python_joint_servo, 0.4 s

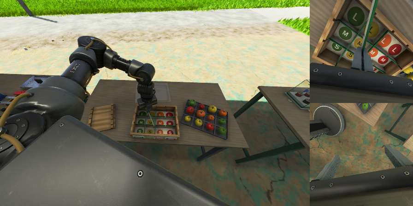R joints 157 33 -141 98 -81 50 -112, 461 -370 549, 0 0 -100, 91 -42 0, 110. L joints 90 36 -112 115 -70 -9 36, 448 245 138, 1 0 -100, 74 -67 0, 2. Torso joints 849. Base. Head 26 52. Camera 118 33 717, 55 27 -79, 44 -90 0
right.servo_j([2.740, 0.574, -2.468, 1.708, -1.417, 0.872, -1.956])
right.gripper.move(0.110)
left.servo_j([1.578, 0.625, -1.948, 2.014, -1.227, -0.157, 0.623])
left.gripper.move(0.002)
torso.move(0.849)
base.move(0.000, 0.000, 0.000)
head.move(0.457, 0.908)

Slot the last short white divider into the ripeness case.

right.servo_j([2.740, 0.575, -2.468, 1.709, -1.417, 0.872, -1.954])
left.servo_j([1.555, 0.381, -1.917, 1.882, -1.237, -0.122, 0.441])
left.gripper.move(0.000)
